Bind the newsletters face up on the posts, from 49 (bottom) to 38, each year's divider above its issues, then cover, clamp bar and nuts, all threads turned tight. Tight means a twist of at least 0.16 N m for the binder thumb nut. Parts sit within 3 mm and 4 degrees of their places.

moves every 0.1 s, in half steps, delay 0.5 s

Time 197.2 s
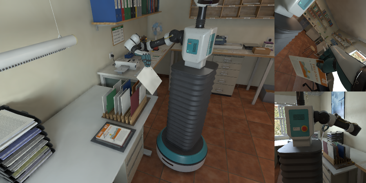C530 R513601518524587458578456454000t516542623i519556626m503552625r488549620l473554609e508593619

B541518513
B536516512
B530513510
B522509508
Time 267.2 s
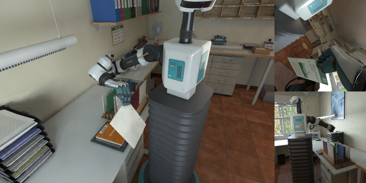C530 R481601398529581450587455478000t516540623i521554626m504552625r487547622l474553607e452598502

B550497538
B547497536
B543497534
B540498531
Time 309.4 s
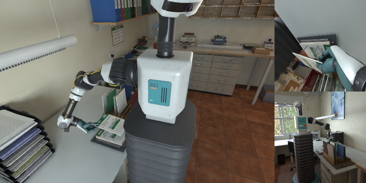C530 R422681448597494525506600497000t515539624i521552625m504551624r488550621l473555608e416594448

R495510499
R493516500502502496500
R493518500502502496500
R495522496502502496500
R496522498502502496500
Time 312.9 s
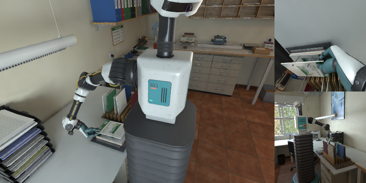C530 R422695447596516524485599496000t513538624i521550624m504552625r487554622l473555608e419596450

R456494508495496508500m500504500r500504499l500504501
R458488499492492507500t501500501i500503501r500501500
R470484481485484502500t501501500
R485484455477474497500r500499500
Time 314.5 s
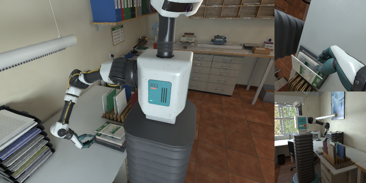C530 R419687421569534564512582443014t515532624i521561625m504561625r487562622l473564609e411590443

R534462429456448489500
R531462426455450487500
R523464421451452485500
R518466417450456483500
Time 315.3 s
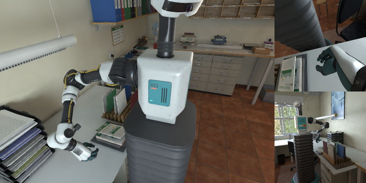C530 R432673392523569568569538438014t515532624i521561625m504561625r487562622l473564609e407588437

R512452418446456488500
R513450420445458489500
R516446425446458490500
R516444428447456492500
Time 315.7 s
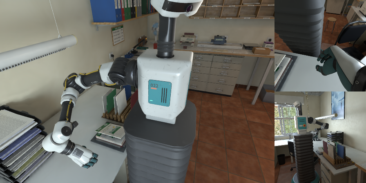C530 R435666375514588546588510454014t515532624i521561625m504561625r487562622l473564609e407592434

R516442433447456492500
R519438433445454493500
R519434438446456495500
R519436442447456497500
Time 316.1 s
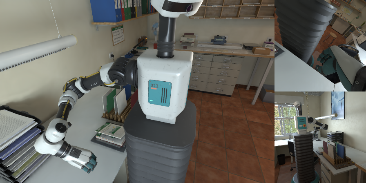C530 R438657358512598515598490483014t515532624i521561625m504561625r487562622l473564609e407597428

R519438449450460497500
R518448459458466499500
R512462472469476499500
R507474480481484500500
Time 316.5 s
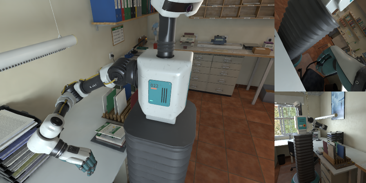C530 R442644344518597482597486518014t515532624i521561625m504561625r487562622l473564609e407601422

R501488490490492499500
R499496494
hold
hold
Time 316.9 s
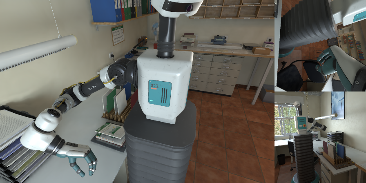C530 R447632334527586457588496547014t515532624i521561625m504561625r487562622l473564609e406603416

hold
hold
R494504494
R491506493
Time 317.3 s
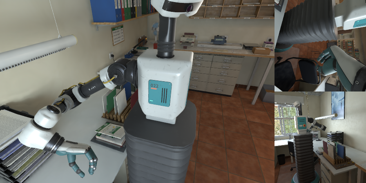C530 R448628331531582452584500554014t515532624i521561625m504561625r487562622l473564609e406603414

hold
hold
hold
R489510502503502501500
R483520507508504502500
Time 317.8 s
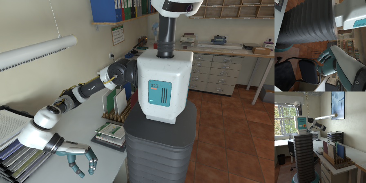C530 R448628331531582452584500554014t515532624i521561625m504561625r487562622l473564609e407604414

R472538519515506505500
R462552527521510508500
R453566539527512510500
R448572545530514512500
R443576550530514512500
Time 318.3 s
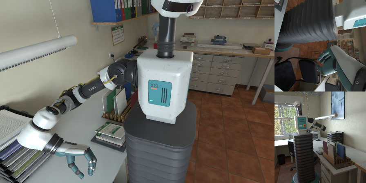C530 R447629331530582452585500553014t515532624i521561625m504561625r487562622l473564609e407604414

R443576552529514511500
R450570548527512510500
R457560542521510508500
R468544528515508505500
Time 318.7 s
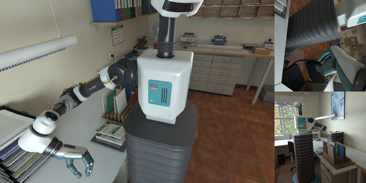C530 R441638337524589462588497548014t515532624i521561625m504561625r487562622l473564609e407603418

R476530519509504504500
R486516508506502503500
hold
hold
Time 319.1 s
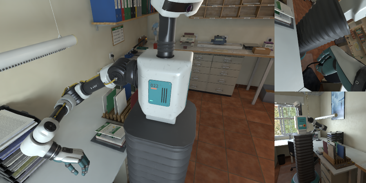C530 R430653348514597478592495539014t515532624i521561625m504561625r487562622l473564609e408603423

hold
B500500497
B499502488
B496503476
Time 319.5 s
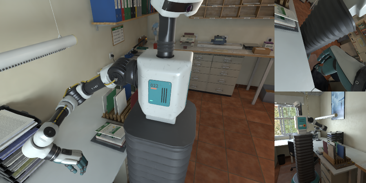C530 R426660353511598485594495535014t515532624i521561625m504561625r487562622l473564609e409604424

B494505463
B493507450
B491509438
B490509431
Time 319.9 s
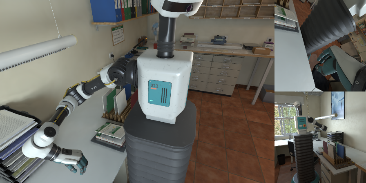C530 R426659354510598486594495534014t515532624i521561625m504561625r487562622l473564609e410604424

B489511425
B488512421
B487512421
B488510424
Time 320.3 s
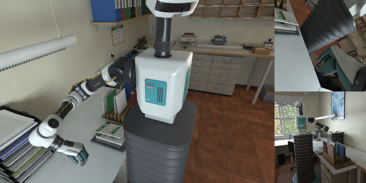C530 R423661368510598484597494523014t515532624i521561625m504561625r487562622l473564609e416604437

B489510427
B489509432
B490508441
R501502495 B492507452
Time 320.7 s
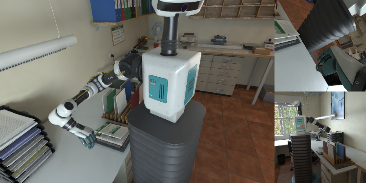C530 R428659392505598482600495501014t515532624i521561625m504561625r487562622l473564609e435605460

B494505462
B496503476
B498501489
hold
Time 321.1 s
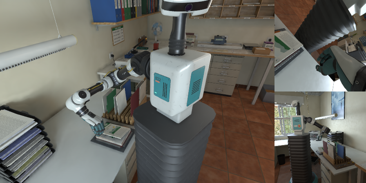C530 R436660413501598482598495481014t515532624i521561625m504561625r487562622l473564609e458606479

hold
R499502494
hold
hold
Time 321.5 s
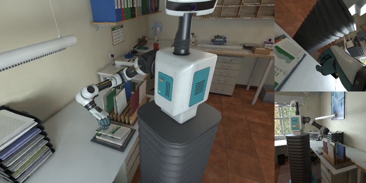C530 R442660423499598482596495471014t515532624i521561625m504561625r487562622l473564609e472606488

hold
hold
hold
R498510504503502501500
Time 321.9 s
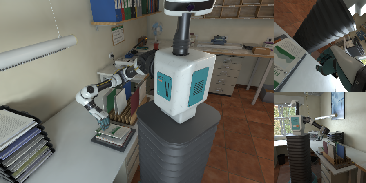C530 R441660423500598482596495471014t515532624i521561625m504561625r487562622l473564609e472606488

R496524514504504500500
R494542534509506499500
R494558550513506499500
R495570566518508499500
R496578572518508499500
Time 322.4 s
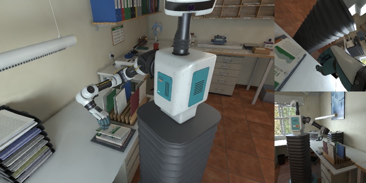C530 R441660423500598482596495471014t515532624i521561625m504561625r487562622l473564609e472606488

R495576566516506500500
R498570552513504499500
R500556532509502499500
R501546518506502499500
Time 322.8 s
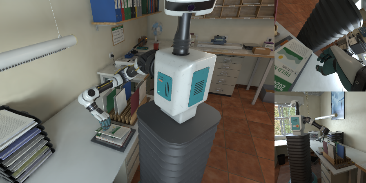C530 R441669432499599489594497467014t515532624i521561625m504561625r487562622l473564609e474606490

R500534504
R503526498
R506516494
R506510494
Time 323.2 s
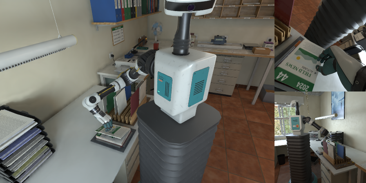C530 R440683445500600498593499463014t515532624i521561625m504561625r487562622l473564609e479610489

R506506494
R506502494
R501500495
R496500498
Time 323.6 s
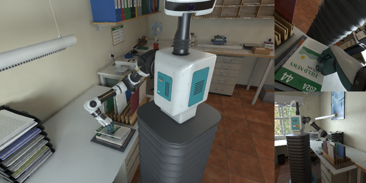C530 R440690447500600500593500462014t515532624i521561625m504561625r487562621l473564609e482616485

R490500499
R487500501
R487500501
R489500502
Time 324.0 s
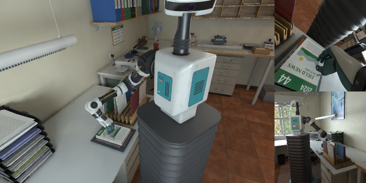C530 R442691446500600500593500462014t515532624i521561625m504561625r487562621l473564609e483618484

hold
R501498497
R506496494
R508494493
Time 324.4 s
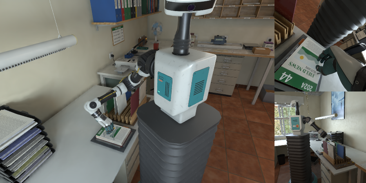C530 R440691447500600500593500462014t515532624i521561625m504561625r487562621l473564609e483618484

R508492493
R506490494
R504488495
R501490495
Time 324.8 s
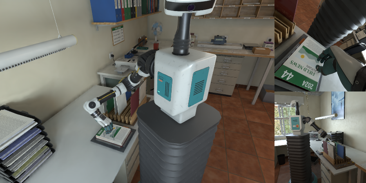C530 R439691447500600500593500462014t515532624i521561625m504561625r487562621l473564609e482618483

hold
hold
hold
R499500498
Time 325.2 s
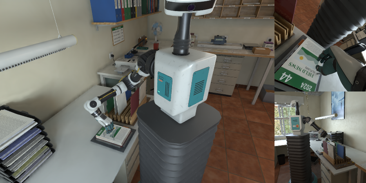C530 R440689447500600500593500462014t515532624i521561625m504561625r487562621l473564609e482617485

hold
R499496498
R500488496
R498474492498500501500
R495460484497498502500
R495446468494496501500
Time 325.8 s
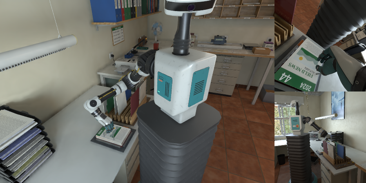C530 R440688447500600500593500462014t515532624i521561625m504561625r487562621l473564609e482615486

R498434445491496501500
R500422426485494502500
R505414411480490502500
R509414402478488502500
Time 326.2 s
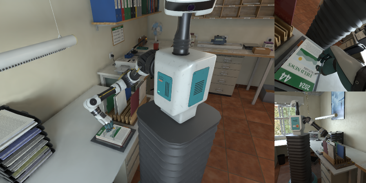C530 R440685446500600500593500462014t515532624i521561625m504561625r487562621l473564609e481613487

R513414400476486503500
R513416400473486505500
R512416398468486505500
R512418398466484506500
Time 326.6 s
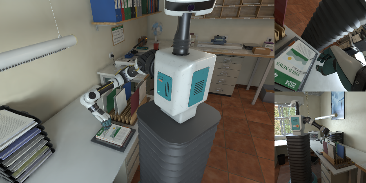C530 R440671436498600492594499466014t515532624i521561625m504561625r487562621l473564609e476606491

R512414398463484508500
R513418409465484507500
R514426422469484507500
R512440437475486505500
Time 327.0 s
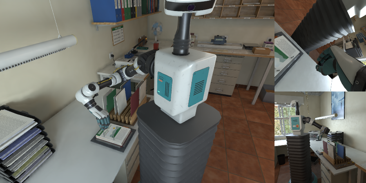C530 R442654417496597475597497475014t515532624i521561625m504561625r487562621l473564609e471604488

R510456454481490504500
R506474471488494503500
R502490483
hold
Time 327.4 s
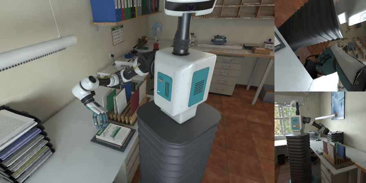C530 R445636398495588453599498486014t515532624i521561625m504561625r487562621l473564609e467608482

hold
hold
hold
R501502490
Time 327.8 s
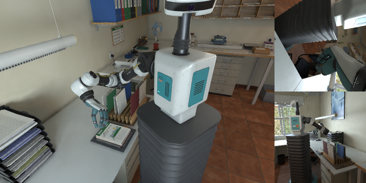C530 R447628391495582443600500492014t515532624i521561625m504561625r487562621l473564609e464609478

R503502489
hold
hold
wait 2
B497498499
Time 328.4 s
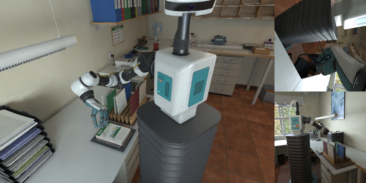C530 R447628391495582442600500492014t515532624i521561625m504561625r487562621l473564609e464609478

B494496497
B490493496
R501500495 B486490494
B481487492
B478485491
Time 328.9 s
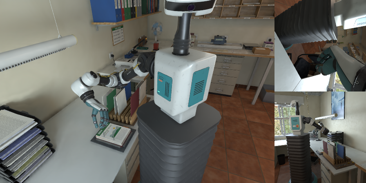C530 R447628391495582443600500492014t515532624i521561625m504561625r487562621l473564609e464609478

B475483490
B472481488
R497500502 B469479487
R498500513500500500500 B466477486
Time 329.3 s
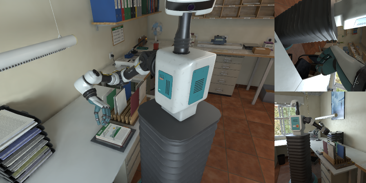C530 R449628398495582443600500491014t515532624i521561625m504561625r487562621l473564609e466609484

R500498516 B464476485
R504496507 B462474485
B461473484
B461473484
